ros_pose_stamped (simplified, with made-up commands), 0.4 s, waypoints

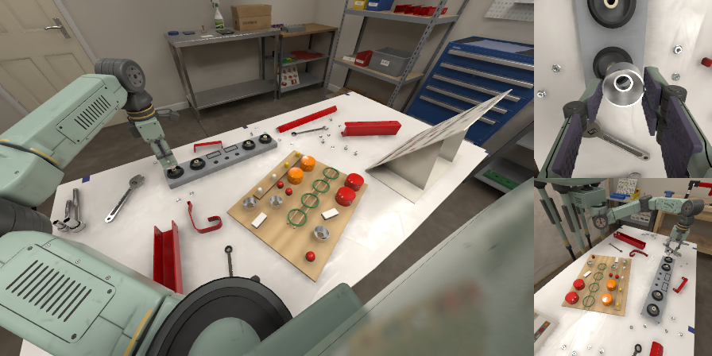R 777 36 114, -1 0 -100, -100 -6 1, 41. Base. Head -29 48. Camera 225 -38 505, 59 -32 -74, -48 -88 0
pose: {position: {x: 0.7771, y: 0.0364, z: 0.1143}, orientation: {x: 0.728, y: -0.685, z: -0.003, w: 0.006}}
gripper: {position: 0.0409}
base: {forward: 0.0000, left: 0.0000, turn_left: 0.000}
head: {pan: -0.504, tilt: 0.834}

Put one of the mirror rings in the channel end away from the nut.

pose: {position: {x: 0.7906, y: 0.0377, z: 0.1011}, orientation: {x: 0.728, y: -0.686, z: -0.001, w: 0.002}}
gripper: {position: 0.0318}
base: {forward: -0.0006, left: -0.0004, turn_left: 0.000}
head: {pan: -0.502, tilt: 0.833}
